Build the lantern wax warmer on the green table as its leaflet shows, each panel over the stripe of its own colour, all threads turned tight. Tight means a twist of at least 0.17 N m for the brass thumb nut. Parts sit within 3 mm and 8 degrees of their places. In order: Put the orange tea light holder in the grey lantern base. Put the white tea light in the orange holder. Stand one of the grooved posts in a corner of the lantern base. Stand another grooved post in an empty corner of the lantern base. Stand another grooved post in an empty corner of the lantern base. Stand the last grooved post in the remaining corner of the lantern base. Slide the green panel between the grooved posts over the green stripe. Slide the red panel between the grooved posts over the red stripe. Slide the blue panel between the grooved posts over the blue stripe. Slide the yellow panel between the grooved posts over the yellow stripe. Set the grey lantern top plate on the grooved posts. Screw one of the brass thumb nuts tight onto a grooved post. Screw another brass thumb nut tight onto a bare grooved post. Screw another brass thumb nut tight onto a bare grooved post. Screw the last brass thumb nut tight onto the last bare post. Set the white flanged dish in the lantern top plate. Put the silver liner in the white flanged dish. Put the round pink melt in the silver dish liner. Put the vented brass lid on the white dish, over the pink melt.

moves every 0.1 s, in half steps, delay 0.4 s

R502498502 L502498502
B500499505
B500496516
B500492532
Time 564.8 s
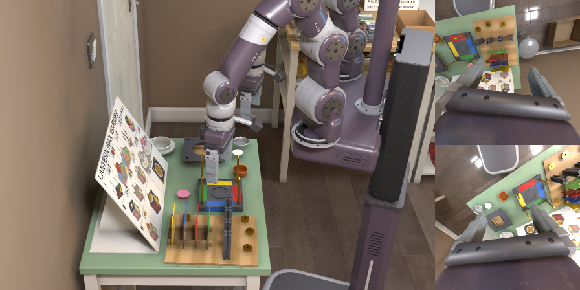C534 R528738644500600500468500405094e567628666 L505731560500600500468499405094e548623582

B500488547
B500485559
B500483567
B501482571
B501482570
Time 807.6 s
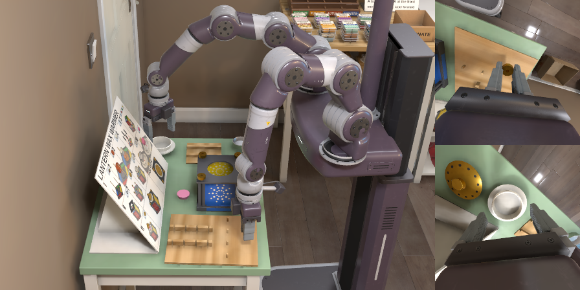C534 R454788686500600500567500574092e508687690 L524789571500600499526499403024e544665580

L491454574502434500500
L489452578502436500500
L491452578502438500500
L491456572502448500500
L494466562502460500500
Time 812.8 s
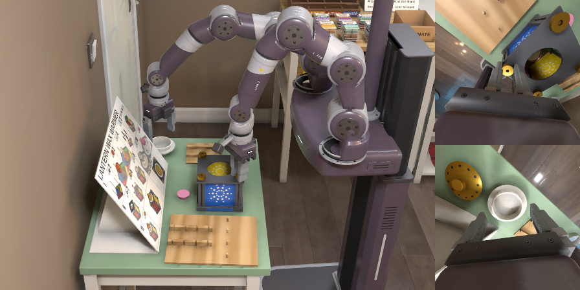C534 R454788686500600500567500574092e508687690 L519773609500600500463500593024e551654605

hold
L502498498500500500510
L502498498500500500508
L502498500500492502500
L502498500500452502500
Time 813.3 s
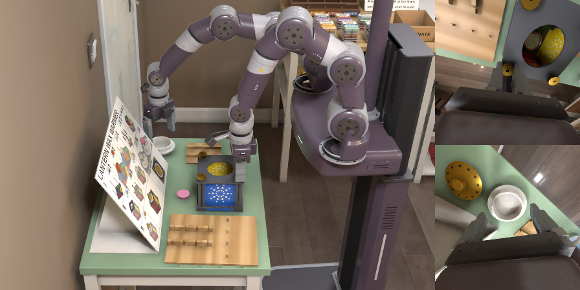C534 R454788686500600500567500574092e508687690 L519773609500600500491500600024e551654605

L502500500500412500500
L502500500500392500500
L502498500498388500500
L502498500498388500500
L502498500500388500500
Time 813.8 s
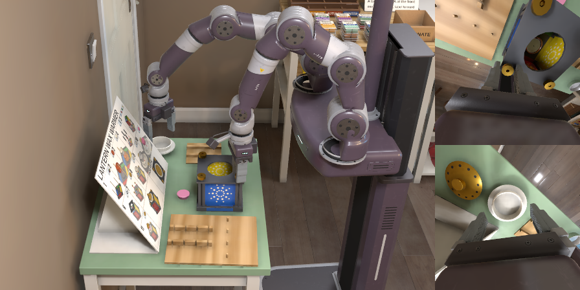C534 R454788686500600500567500574092e508687690 L519773609500600500459500591032e551654605

L502500500500388500500
L502500500500390500500
L502498500500390500500
L502498500500388500500
L504498500500388500500
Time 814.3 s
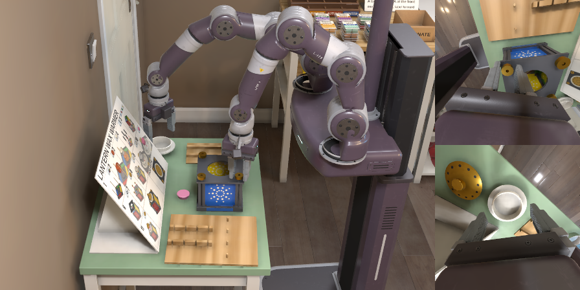C534 R454788686500600500567500574092e508687690 L519773609500600500401500511032e551654605

L504498500500388500500
L502498498498388500500
L502500498498388500500
L502500500500388500500
L502498500500388500500
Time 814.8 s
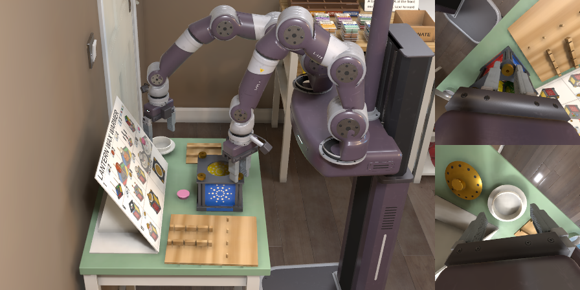C534 R454788686500600500567500574092e508687690 L519773609500600500439500420032e551654605

L502498500500388500500
L502498500500388500500
L502498500500388500500
L500498500500388500500
L500498500500388502500
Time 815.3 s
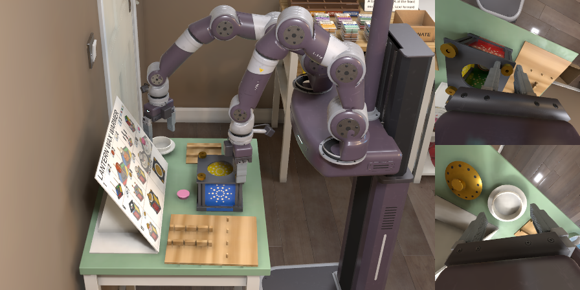C534 R454788686500600500567500574092e508687690 L519773609500600500538500408032e551654605

L502498500498388502500
L504498500498388500500
L502500500500390500500
L502500500500390500500
L502498500500388500500
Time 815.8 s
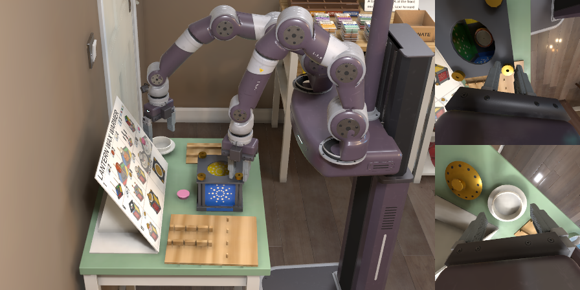C534 R454788686500600500567500574092e508687690 L519773609500600500599500486032e551654605

L502498500498388502500
L502498500498396502500
L502498500500434500500
hold
hold
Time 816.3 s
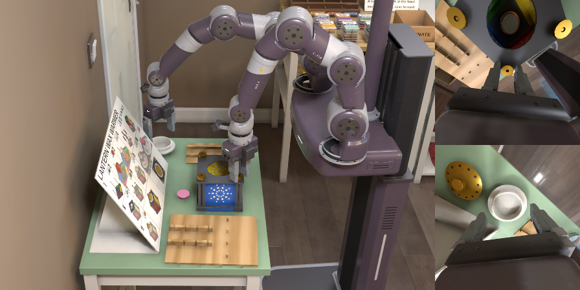C534 R454788686500600500567500574092e508687690 L519773609500600500562500578032e551654605

L502500500500500500486
hold
hold
hold
L502498500500508500492
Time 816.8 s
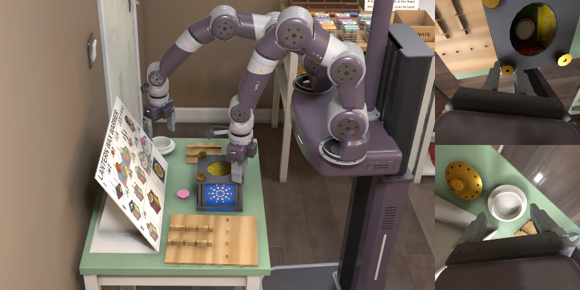C534 R454788686500600500567500574092e508687690 L519773609500600500537500593023e551654605

L502498500500546500500
L502498500500588500500
L502498500500608500500
L502498500502612500500
L502498500502612500500
L502498500502612500500
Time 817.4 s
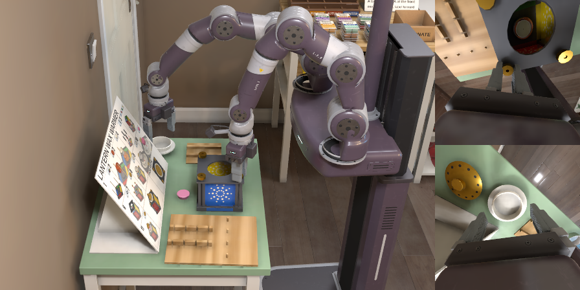C534 R454788686500600500567500574092e508687690 L519773609500600500550500587023e551654605

L502498500500612500500
L502500500500610500500
L502498500502612500500
L502498500502612500500
L502498500500612500500
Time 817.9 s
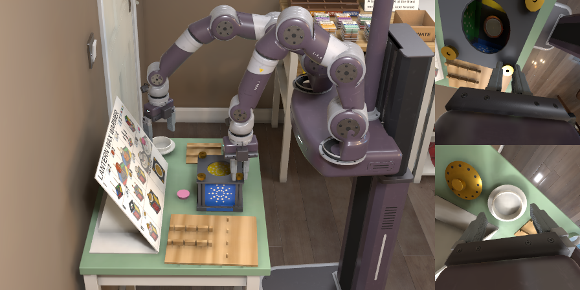C534 R454788686500600500567500574092e508687690 L519773609500600500600500493023e551654605

L504498500500612500500
L504500500500612500500
L504500500500612500500
L504498500500612500500
L504498498500612498500
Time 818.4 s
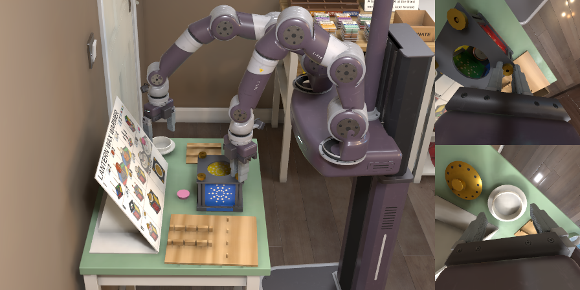C534 R454788686500600500567500574092e508687690 L519773609500600500554500416023e551654605

L504498498500612498500
L504498498502612500500
L502498498502612500500
L502498498500612500500
L502498498500612500500
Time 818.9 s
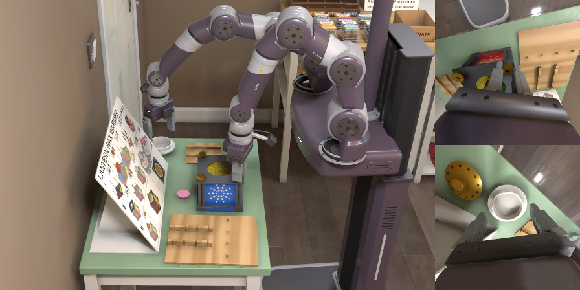C534 R454788686500600500567500574092e508687690 L519773609500600500446500416023e551654605

L502498498500612500500
L502498498500612500500
L502498498500612500500
L502498498500612500504
L502498498500612500500
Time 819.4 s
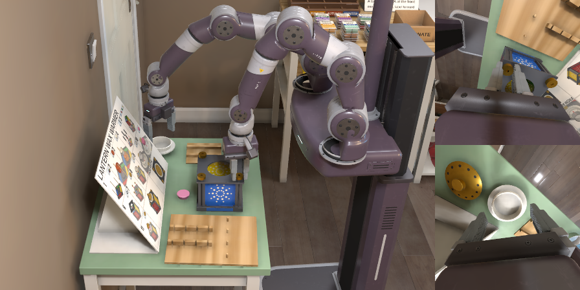C534 R454788686500600500567500574092e508687690 L519773609500600500400500504023e551654605

L502498498500612500500
L502498498502604502500
L502498498502566502500
L502498498500526500500
hold
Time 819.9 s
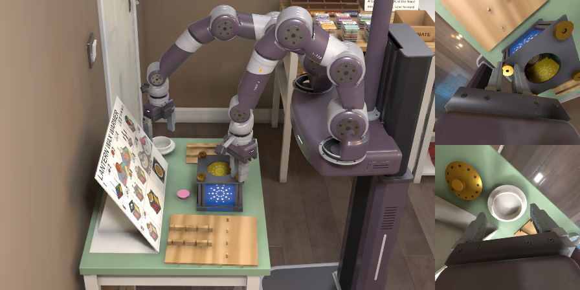C534 R454788686500600500567500574092e508687690 L519773609500600500453501588023e551654605

hold
L502498498500498500510
L502498498500498500509
hold
hold
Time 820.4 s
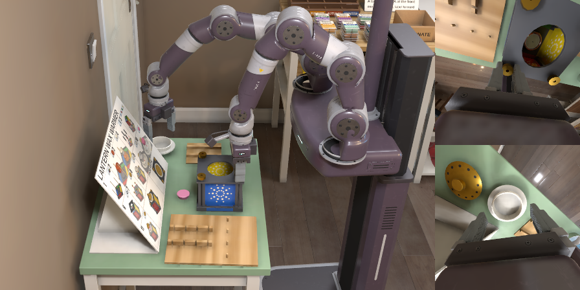C534 R454788686500600500567500574092e508687690 L519773609500600500492500600023e551654605

L502500502500492500500
L502500502500456500500
L502498500500418502500
L502498498498398502500
L502498498498394500500
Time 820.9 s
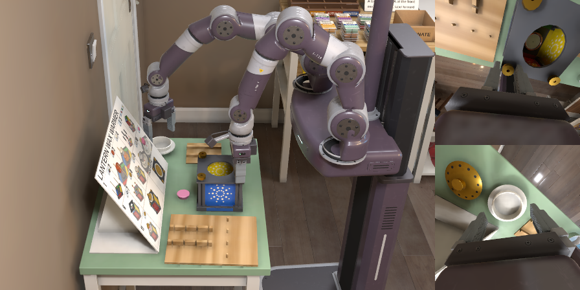C534 R454788686500600500567500574092e508687690 L519773609500600500490500600032e551654605

L502498500500394500500
L502498500500396500500
L502500500500394500500
L502500500500394500500
L502498500500394500500
